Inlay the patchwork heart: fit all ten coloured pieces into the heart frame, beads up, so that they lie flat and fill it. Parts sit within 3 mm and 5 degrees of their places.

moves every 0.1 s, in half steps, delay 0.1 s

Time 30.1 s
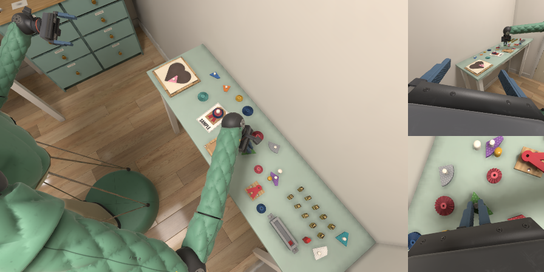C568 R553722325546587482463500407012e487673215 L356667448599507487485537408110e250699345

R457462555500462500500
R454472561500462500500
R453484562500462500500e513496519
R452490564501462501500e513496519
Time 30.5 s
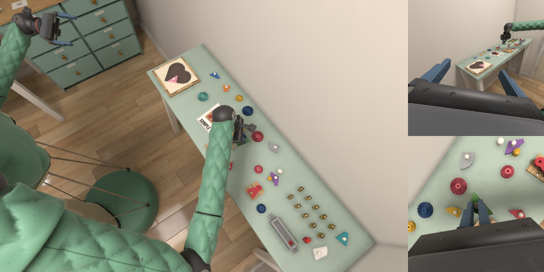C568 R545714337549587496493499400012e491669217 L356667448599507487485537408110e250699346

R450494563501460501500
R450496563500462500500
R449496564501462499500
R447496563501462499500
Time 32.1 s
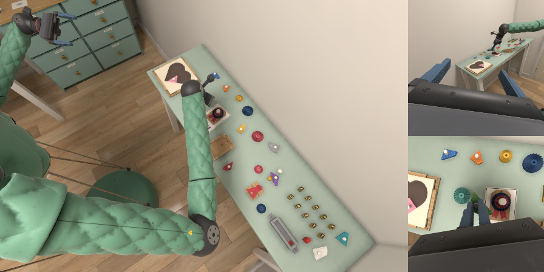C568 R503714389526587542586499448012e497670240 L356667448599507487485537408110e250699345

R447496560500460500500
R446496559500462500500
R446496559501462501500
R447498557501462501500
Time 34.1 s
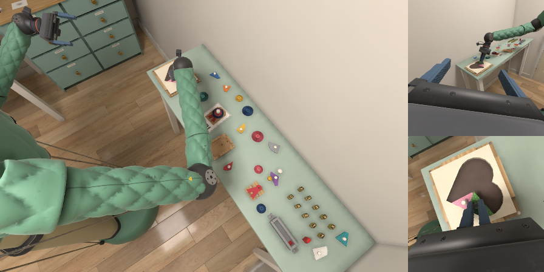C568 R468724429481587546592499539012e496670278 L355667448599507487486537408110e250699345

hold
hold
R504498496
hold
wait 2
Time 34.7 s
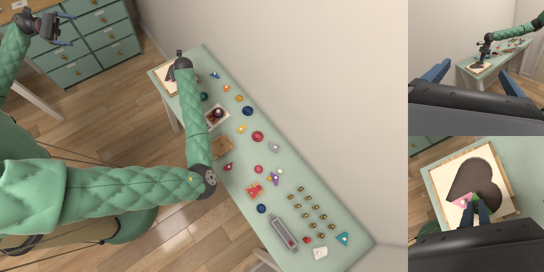C568 R469724428481587546592499539012e496670278 L355667448599507487486537408110e250699345

R500500497
R501504496
R501508496
R501508499
R500508497
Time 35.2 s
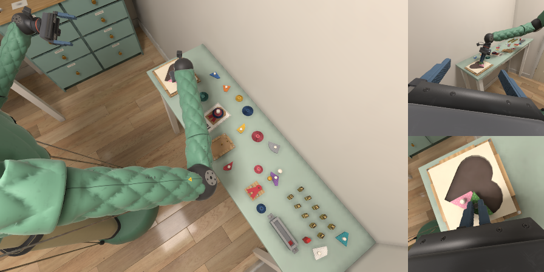C568 R469726428481587546592499539012e496671278 L355667448599507487486537408110e250699345

R500508497
R500506497
R498502493e502496504
R496500489
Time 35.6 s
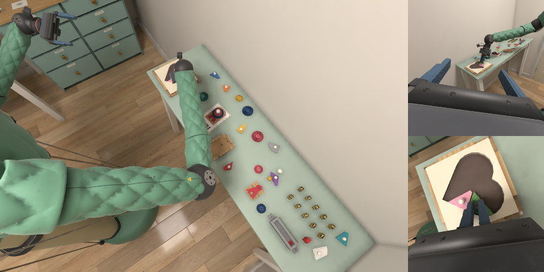C568 R469728428481587546592499539012e495671278 L355667448599507487486537408110e250699345

hold
R500498494500500500510
R501498496500500500508
hold
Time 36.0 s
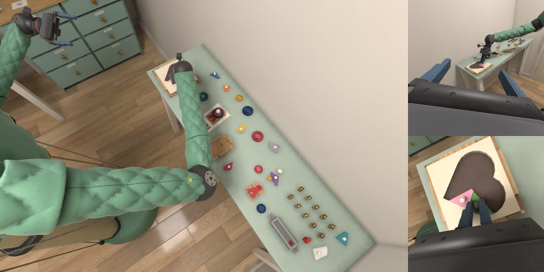C568 R468728427481587546592499539022e496670277 L355667448599507487486537408110e250699345

hold
hold
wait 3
R501478499500502500500
R505456494500504500500
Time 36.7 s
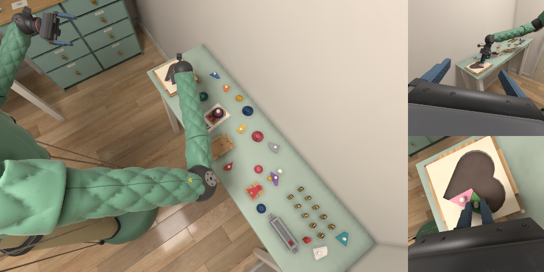C568 R468728427481587546592499539020e496670277 L355667448599507487486537408110e250699345

R526444477500514500500
R546444458500524500500
R564456439501530501500
R576472429501534501507
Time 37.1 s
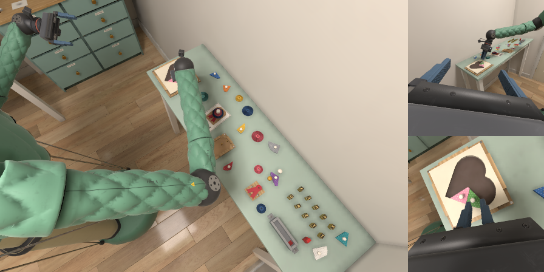C568 R473719423486587548595499530020e500668272 L355667448599507487485537408110e250699345

R582488423500536500500
R582494423500534500500
R586498421500536500500
R584500420500536500500
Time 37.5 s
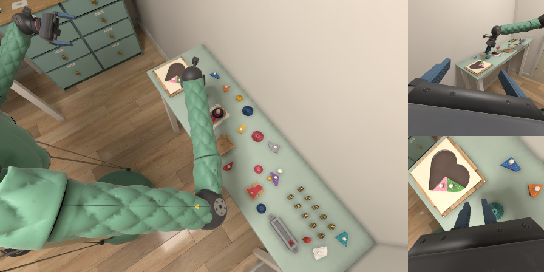C568 R490715408498587550600499505027e503665254 L355667448599507487486537408110e250699345

R583500421500534500500
R582498423500534500500
R582496423500534500500
R587498420500536500500e508476440
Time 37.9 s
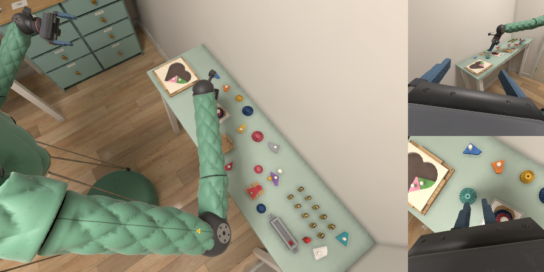C568 R508715392510587549598500480027e504662238 L355667448599507487486537408110e250699345

R583498421500536500500e508474446
R582498423500536500500
R582500420500536500500
R579502423499534499500
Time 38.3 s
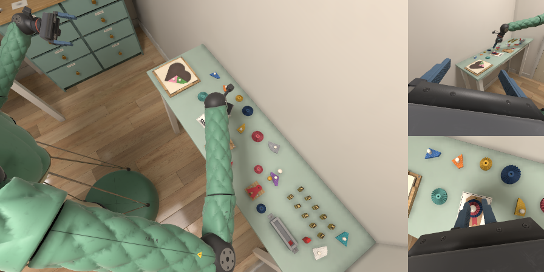C568 R526715375522587545589501455027e506656225 L356667448599507487485537408110e250699345

R573506426499532499500
R565512435500528500500
R551520449500524500500
R535524464499520499500
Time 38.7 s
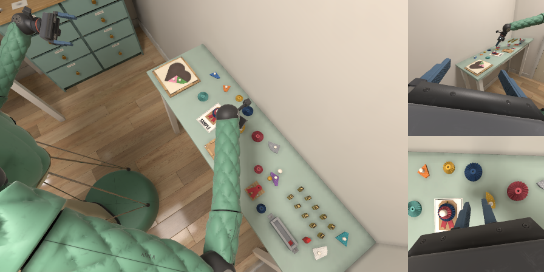C568 R544718358532587538575501434027e505652214 L356667448599507487485537408110e250699345

R517524481499514499500
R507518493501508499500
R500508497
hold
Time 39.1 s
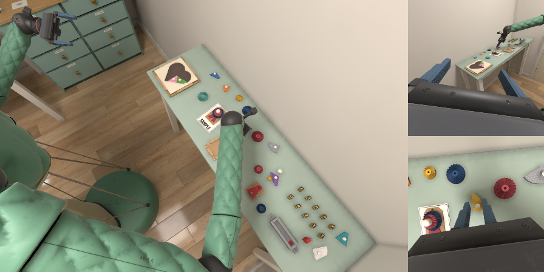C568 R547723355536587535569501428027e503654213 L356667448599507487485537408110e250699345

hold
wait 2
R497496500
R495496503
hold
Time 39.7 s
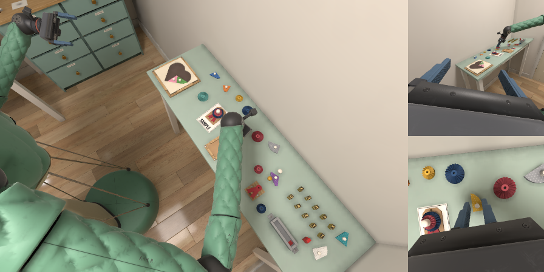C568 R548723354536587535569501428027e503654213 L356667448599507487485537408110e250699345

hold
hold
R496504499
R497514497
R499520499
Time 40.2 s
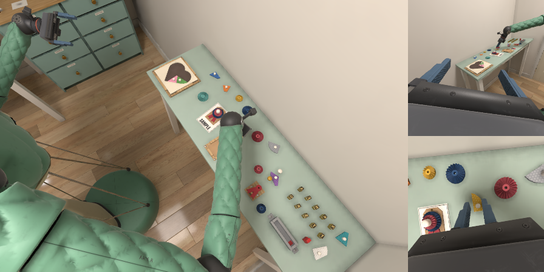C568 R547723355536586535569501428027e503655213 L356667448599507487485537408110e250699345

R499520499499500499500
R497520500
R497518500
R497510500
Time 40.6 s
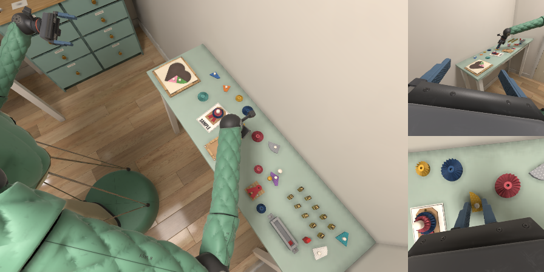C568 R547729355536587534569500428027e501657215 L356667448599507487485537408110e250699345

R499504499
hold
hold
R499496499500500500480
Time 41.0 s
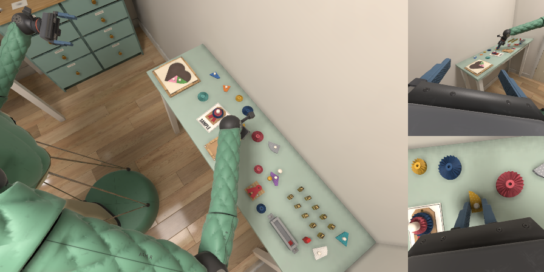C568 R547731355536587534569500428027e501658215 L356667448599507487485537408110e250699345

hold
hold
hold
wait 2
R497480500
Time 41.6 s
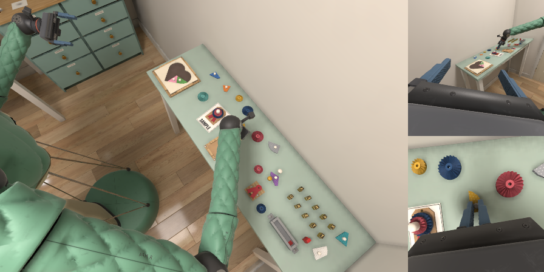C568 R547731354536587534569500428011e501658215 L356667448599507487485537408110e250699345

R495460503e513486503
R485442514500498500500
R471434527
R451442550500496500500
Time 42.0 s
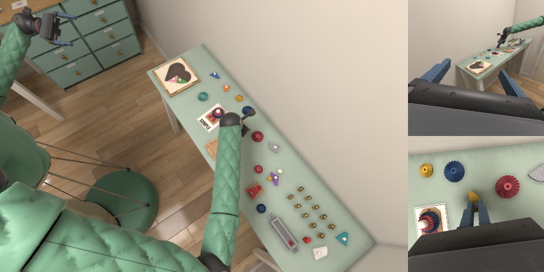C568 R546724356536587535569500428011e503655214 L356667448599507487485537408110e250699345

R435454571500496500500
R423472584500494500500
R423486584500494500500
R421494583e482546583
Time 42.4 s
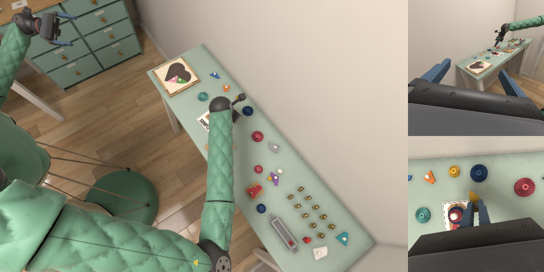C568 R534715369535587536572500430011e503660224 L356667448599507487485537408110e250699345

R420496584500496500500e481542588
R419496586500494500500
R423496581500494500500
R421496583500494500500
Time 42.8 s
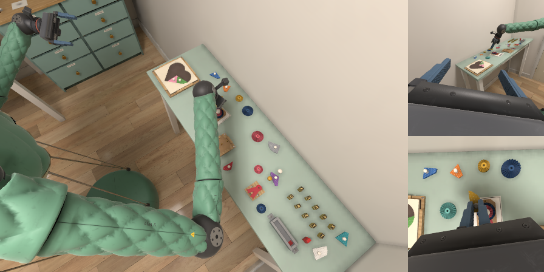C568 R516715389533587537574500433011e497671245 L356667448599507487485537408110e250699345

R424496583501494499500
R422496586e470530594
R420498584500496500500
R426500581500494500500
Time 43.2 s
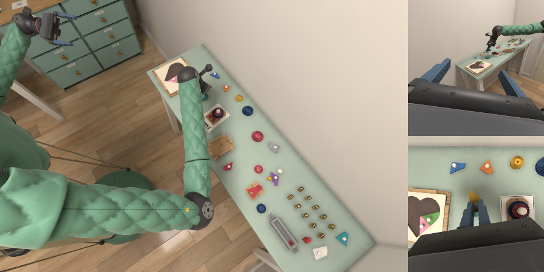C568 R501714405533587538577500436011e492676259 L355667448599507487486537408110e250699345

R424500583
R431506572500496500500
R436512566500496500500e466512577
R455524548500496500500
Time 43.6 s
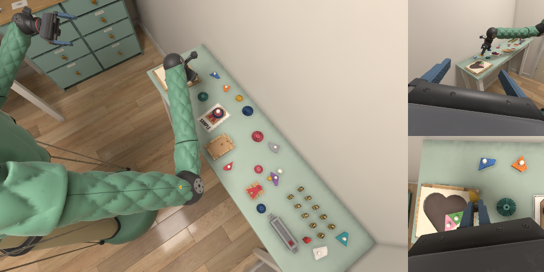C568 R486716423531587539579499438011e484681277 L355667448599507487486537408110e250699345

R467530535
R481528518501498501500
R493524505
R500516497
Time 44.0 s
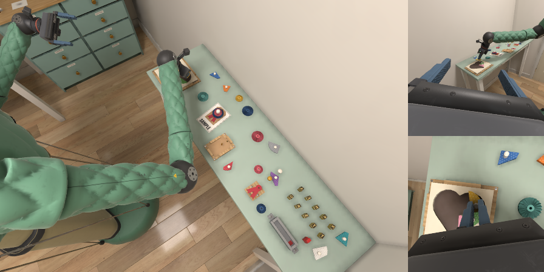C568 R478722431530587539580499440011e479683285 L355667448599507487486537408110e250699345

R500508497
hold
hold
R500498497
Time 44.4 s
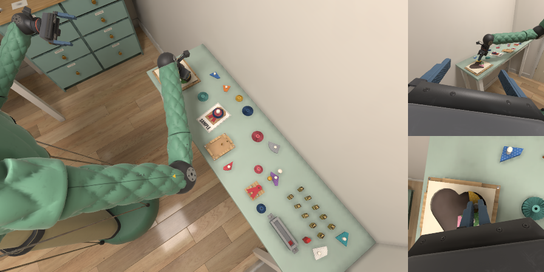C568 R478724432530587539580500440011e478684285 L355667448599507487486537408110e250699345

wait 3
R501496496
R502498494
R502498494
hold
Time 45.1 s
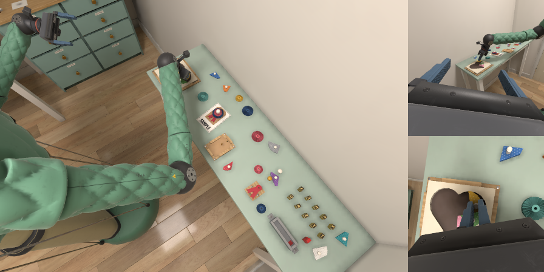C568 R478725431530587539580500440011e479684284 L355667448599507487486537408110e250699345

hold
hold
R501500499
R500506497500498500500
R500508497
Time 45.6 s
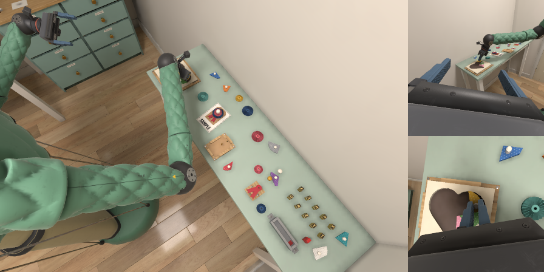C568 R478725431530587539580500440011e478684284 L355667448599507487486537408110e250699345

R500508497
R500506497
R500506497
R502504494
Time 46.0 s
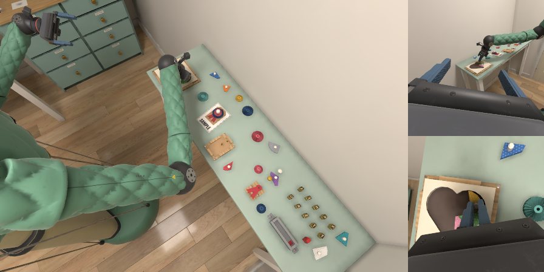C568 R478727431530587540580500441011e478684284 L355667448599507487486537408110e250699345

R505502491
R509500490
hold
R501498496500500500510
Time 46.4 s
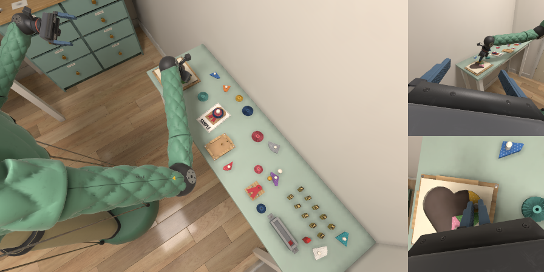C568 R479728430530587540581500441011e478684282 L355667448599507487486537408110e250699345

R500498497501500499508
hold
R500498497500500500500
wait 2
R503478497500502500500
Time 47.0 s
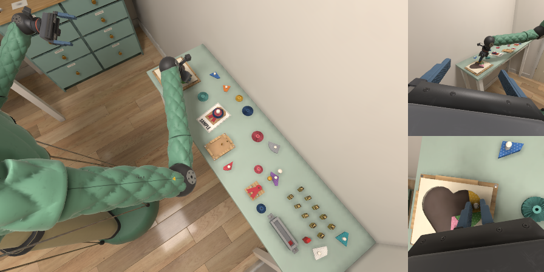C568 R479728430530587540581499441019e478684282 L355667448599507487486537408110e250699345

R504460498500506500500e509490514
R513454501500516500500
R524462503500526500500
R539470508501532499500
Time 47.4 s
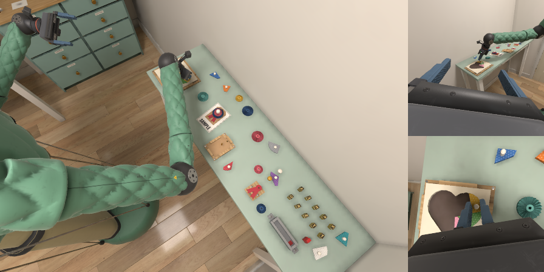C568 R481722430532587538577499436019e480683284 L355667448599507487486537408110e250699345

R550476510501536499507
R552482511501536499500
R553488509501538499500
R553492509500536500500
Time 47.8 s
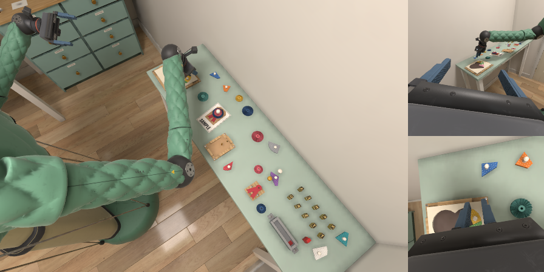C568 R491717433542586528556500417026e476683293 L355667448599507487486537408110e250699345

R553494509500536500500
R555496511501536499500e489486552
R553498509501538499500e491484553
R553500509501538499500
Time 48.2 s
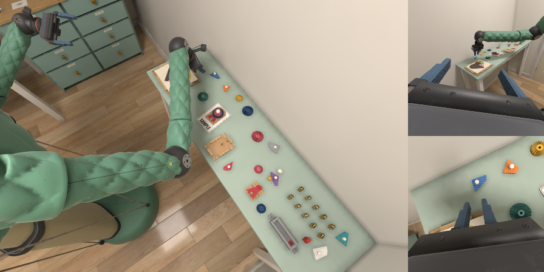C568 R501717435547586518535500406026e474682299 L355667448599507487486537408110e250699345

R550502510501536499500
R546506509500534497500
R539508508499530499500
R531512504500524500500
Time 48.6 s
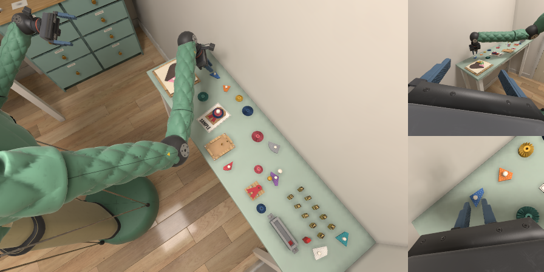C568 R512719438551586505509500400026e471679309 L355667448599507487486537408110e250699345

R521514500501520499500
R511512499501514499500
R504508498501508499500
hold
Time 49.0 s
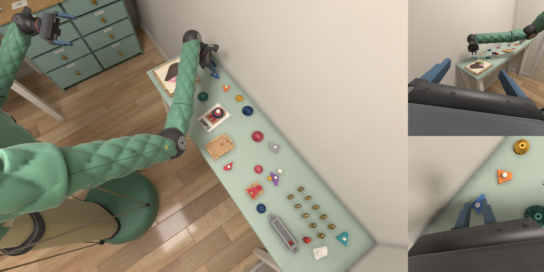C568 R517722439552586496493500400026e469678315 L355667448599507487486537408110e250699345

hold
hold
hold
R503508497
